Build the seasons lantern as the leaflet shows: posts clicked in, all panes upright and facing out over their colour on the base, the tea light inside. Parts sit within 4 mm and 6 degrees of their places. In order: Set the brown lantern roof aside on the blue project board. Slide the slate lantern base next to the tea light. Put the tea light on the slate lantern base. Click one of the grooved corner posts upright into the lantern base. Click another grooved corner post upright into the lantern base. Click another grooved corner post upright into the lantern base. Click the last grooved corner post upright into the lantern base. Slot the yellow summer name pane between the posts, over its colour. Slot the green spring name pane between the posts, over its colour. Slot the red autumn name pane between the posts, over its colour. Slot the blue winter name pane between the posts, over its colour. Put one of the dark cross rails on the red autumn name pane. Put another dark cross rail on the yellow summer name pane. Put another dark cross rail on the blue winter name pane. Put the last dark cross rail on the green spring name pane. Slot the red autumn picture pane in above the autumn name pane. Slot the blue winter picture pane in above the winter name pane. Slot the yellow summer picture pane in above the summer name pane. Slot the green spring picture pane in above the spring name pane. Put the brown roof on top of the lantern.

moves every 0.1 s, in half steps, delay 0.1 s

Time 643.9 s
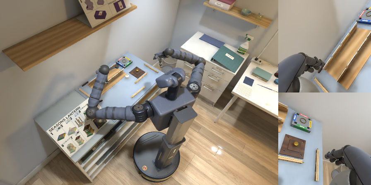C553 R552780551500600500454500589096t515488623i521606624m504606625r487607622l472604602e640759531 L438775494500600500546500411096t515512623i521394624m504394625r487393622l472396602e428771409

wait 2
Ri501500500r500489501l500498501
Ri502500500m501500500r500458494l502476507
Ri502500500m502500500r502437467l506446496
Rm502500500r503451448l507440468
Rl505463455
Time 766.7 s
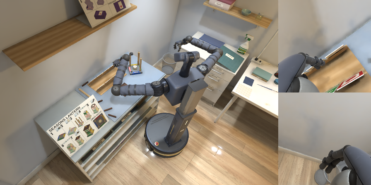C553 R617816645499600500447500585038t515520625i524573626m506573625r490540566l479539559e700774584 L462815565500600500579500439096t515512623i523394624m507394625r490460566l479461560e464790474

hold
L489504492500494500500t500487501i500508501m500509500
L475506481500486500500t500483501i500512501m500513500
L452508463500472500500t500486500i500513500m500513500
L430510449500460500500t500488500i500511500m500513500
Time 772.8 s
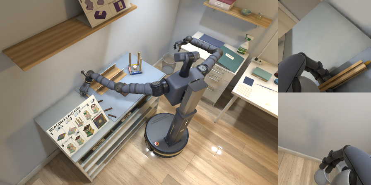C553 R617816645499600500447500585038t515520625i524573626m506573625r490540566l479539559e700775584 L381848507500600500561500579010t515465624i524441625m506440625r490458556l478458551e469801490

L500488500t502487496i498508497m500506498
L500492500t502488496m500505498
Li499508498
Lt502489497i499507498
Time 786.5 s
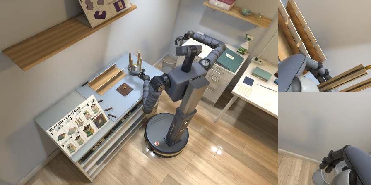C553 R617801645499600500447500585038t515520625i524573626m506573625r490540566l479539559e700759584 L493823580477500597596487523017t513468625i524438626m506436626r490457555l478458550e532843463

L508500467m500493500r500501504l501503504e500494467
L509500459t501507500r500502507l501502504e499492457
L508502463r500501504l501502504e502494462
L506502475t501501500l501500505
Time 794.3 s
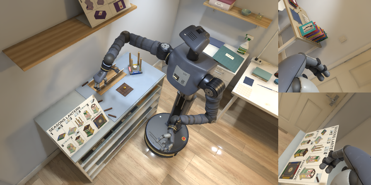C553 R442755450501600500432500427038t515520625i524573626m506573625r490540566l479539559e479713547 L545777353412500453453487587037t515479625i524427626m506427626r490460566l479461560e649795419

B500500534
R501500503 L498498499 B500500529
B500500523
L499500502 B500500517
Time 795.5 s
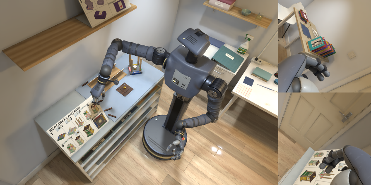C553 R440754420500600499443499418038t515520625i524573626m506573625r490540566l479539559e463713519 L557776337419500441441487580037t515479625i524427626m506427626r490460566l479461560e649795416

L502498504 B528500500
B511500498
B500500491
B498500479
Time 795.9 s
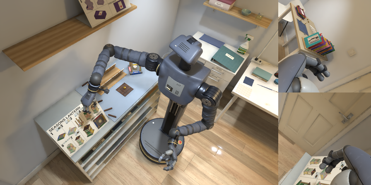C553 R430756407501600500443501418038t515520625i524573626m506573625r490540566l479539559e455713509 L546778324419501441441486580037t515479625i524427626m506427626r490459566l479461560e641795406

R505494508 L503496507500500500500 B499500465
B500500453
R490508494 B501500443
B501500434
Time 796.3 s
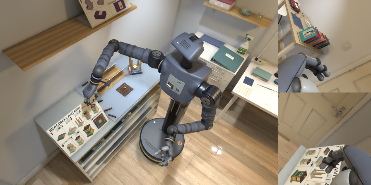C553 R428754424500600500436500423038t515520625i524573626m506573625r490540566l479539559e460713522 L536776331414500449449486585037t515479625i524427626m506427626r490459566l479461560e636795402

R503496508 L502496505 B500500428
B499500424
B500500422
B500500423
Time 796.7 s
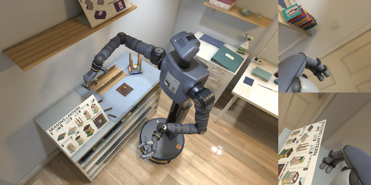C553 R423754459501600499421500438038t515520625i524573626m506573625r490540566l479539559e475713547 L510776345405500467468487594037t515479625i524427626m506427626r490459566l479461560e622795394

B500500426
B500500432
B500500440
R504498500 B500500449
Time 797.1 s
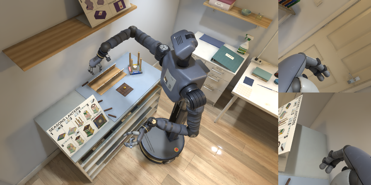C553 R426755495500600499410500457038t515520625i524573626m506573625r490540566l479539559e497713570 L486777365401501489489486598037t515479625i524427626m506427626r490459566l479461560e606795388

B500500460
R500500494 L502502496 B500500473
B500500486
R498500494 L502500496
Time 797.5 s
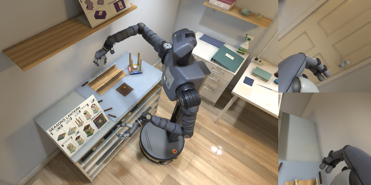C553 R432755515500600499405500469038t515520625i524573626m506573625r490540566l479539559e511713580 L475776378400500501501486599037t515479625i524427626m506427626r490459566l479461560e597795386

hold
hold
hold
L500500500
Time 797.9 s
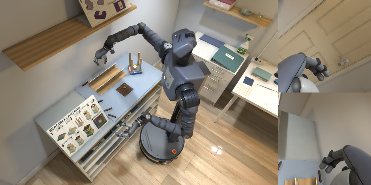C553 R432755515500600499405500469038t515520625i524573626m506573625r490540566l479539559e512713580 L474776379400500502502486599037t515479625i524427626m506427626r490459566l479461560e597795386

hold
hold
R503508508500492498500t500505500i500495500m500496500 L500498494500504494500
R504518522502482496500t500505499i500497499m500499500 L499496486499512484500
R507534542504468494500t500503500i500496500m500498500 L498492472496520470500
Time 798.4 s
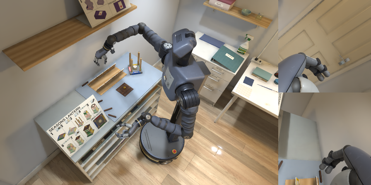C553 R432756516501600499406501465034t515522625i524571626m506571625r490540566l479539559e512713581 L474776378400504504504486599037t515479625i524427626m506427626r490459566l479461560e597795385

R510546555505456492500t500503500i500498500 L495490462491528459500e486456375
R513560567507446489500t500505499i500497499m500497499r500500497l500500498 L493488458486536451500e475430343
R514566573509440489500t500501500i500499500m500499500r500499500l501500500 L492488454484540445500e467406340
R514572575509436491500t500499500i500501500m500499500r500500501 L490488455481540443500e460390357
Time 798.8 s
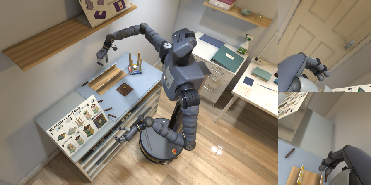C553 R435767529507600505423509437026t515527624i524567625m506569625r490540564l478539558e516716583 L473775371409535524522491597037t515479625i524427626m506427626r490460566l479461560e594786361

R514572577511436491500m500499501l500500501 L490488455477538444500e456384379
R514572579513436493500 L490488457474538446500
R516572577514434495500 L490488457470538448500
R518572575514434495500 L488490457468538450500
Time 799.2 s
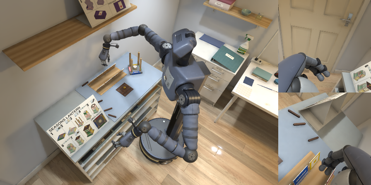C553 R438782546508598518461519410028t515525624i524569625m506569625r490540566l478539559e516718583 L472774361439571535545494589037t515479625i524427626m506427626r490460566l479461560e585763335

R518572575514436497500 L489492459464536453500
R518572577514436499500 L489492461460536455500
R518572579514436501500 L489492463459536459500
R518572577514436503500 L489492469461532463500
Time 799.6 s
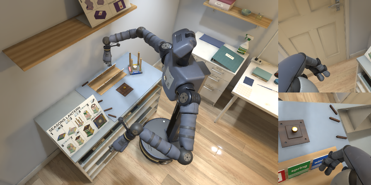C553 R442797563499596529506529404028t515525624i524569625m506568626r490540566l478539560e512723581 L471773352476594524566498575037t515479625i524427626m506427626r490460566l479461560e573751329

R520570577514436505500 L492494473463528469500
R520570579515436507500e496514496 L494496478470520478500
R520570579515438509500 L497498486481514487500
R520564573513442509500 L500500494492506495500
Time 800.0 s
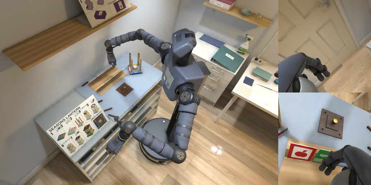C553 R445813579480592534546539420028t515525624i524569625m506568626r490540566l478539560e511727579 L471773346499600502578499563037t515479625i524427626m506427626r490460566l479461560e563747329

R519558563509448507500
R512544545506462505500
R506528528504478504500
R501512512502490502500
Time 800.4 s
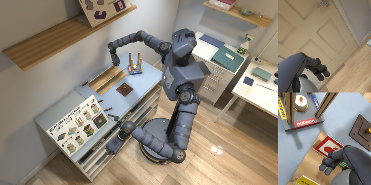C553 R448824591465589531567546442028t515525624i524569625m506568626r490540566l478539560e512731579 L471772345500600500579500562037t515479625i524427626m506427626r490460566l479461560e562747329

hold
R500500498
hold
Rt500504500i500497500m500495500
R498508502i500496500
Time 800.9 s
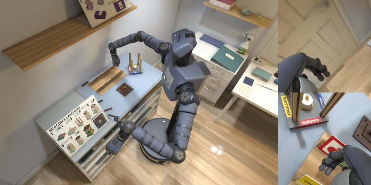C553 R448825592464588530568547444028t515525624i524569625m506568626r490540566l478539560e512732579 L471773345500600500579500562037t515479625i524427626m506427626r490460566l479461560e562747329

R494516504t500504500i500496500m500494500
R489526509t500504500i500496500m500494500
R487532511500500502500i500496500m500494500
R489528509t500503500i500496500m500494499
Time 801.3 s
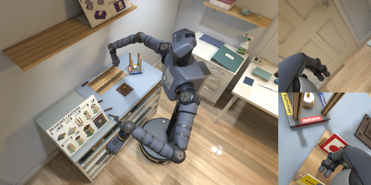C553 R446828593464588530568547444017t515530624i524564625m506561626r490540566l478539560e510734577 L471772345500600500579500562037t515479625i524427626m506427626r490460566l479461560e562747329

R493518507t500504500i500496500m500494499
R496508504t500504500i500496500m500495500
Rt500504500i500495500m500496500
Rt500504500i500495500m500497500
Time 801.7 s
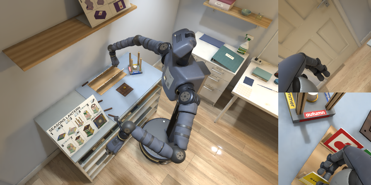C553 R445832595464588530568547444007t515535624i524559625m506554625r490540566l478539560e507738573 L471773345500600500579500562037t515479625i524427626m506427626r490460566l479461560e562747329

Rt500504500i500495500
Rt500499500i500495500m500500499
Rt500507498i499497499m500496498
Rt502524490i497491495m499489494r500500497l501501498
